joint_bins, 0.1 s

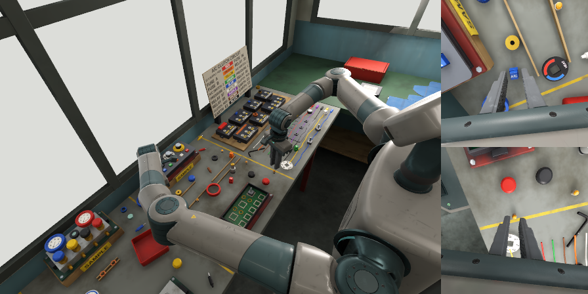R joints 86 53 -95 130 -98 85 10, 463 -243 59, 0 0 -100, 92 -39 0, 18. L joints 88 15 -101 50 -85 79 -73, 789 157 35, 1 0 -100, -95 31 0, 30. Torso joints 713. Camera 166 483 907, 47 -56 -69, -81 -59 -7

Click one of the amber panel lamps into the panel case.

125 128 127 127 124 126 130 37 128 128 128 128 128 128 128 59 128
